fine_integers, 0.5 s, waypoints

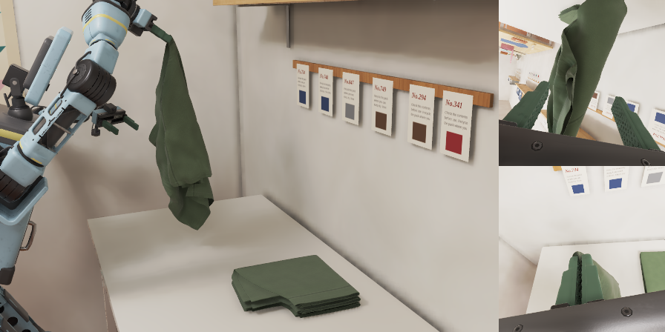R 540 -56 1507, 80 16 -58, 19 -98 -1, 3. L 426 184 1192, 47 -81 -36, 87 50 1, 78. Base. Camera 148 -1847 1589, 33 91 -26, 94 -35 -3
53999,-5647,150685,-27023,-2502,-13931,322,42649,18434,119203,10073,17310,-6815,7808,0,0,0

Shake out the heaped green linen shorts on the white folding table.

54262,-5601,150644,-27160,-1847,-14180,205,42766,18078,119352,9904,17122,-6903,7808,-2,1,-1
